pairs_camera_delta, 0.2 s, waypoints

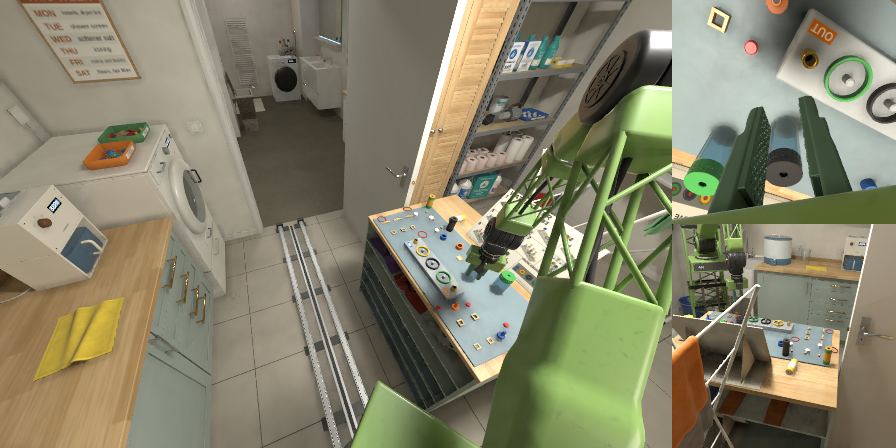R 529 203 904, 0 72 69, -89 -32 33, 26. Base. Head 31 44. Camera 1767, 0 -72 -70

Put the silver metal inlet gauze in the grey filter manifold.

position x=+1 y=+0 z=+1 rotation rx=+0.1 ry=-0.1 rz=+0.1 | base forward=-7 left=-8 turn_left=+3.6
